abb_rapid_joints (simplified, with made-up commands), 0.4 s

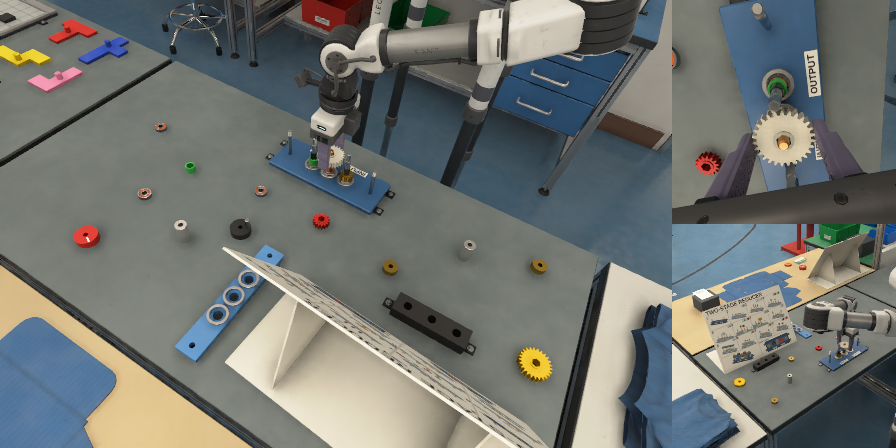R joints -61 101 106 137 94 70 11, 561 -24 67, 0 0 -100, -100 -7 0, 56. Torso joints 672. Base. Camera 1132 273 662, -56 -26 -79, -52 85 9
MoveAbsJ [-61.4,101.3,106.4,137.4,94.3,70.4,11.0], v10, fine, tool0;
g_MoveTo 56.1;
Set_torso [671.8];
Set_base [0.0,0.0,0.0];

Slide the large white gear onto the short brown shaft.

MoveAbsJ [-60.9,100.5,108.0,137.0,95.9,69.8,10.6], v30, fine, tool0;
g_MoveTo 46.1;
Set_base [0.1,0.0,0.0];
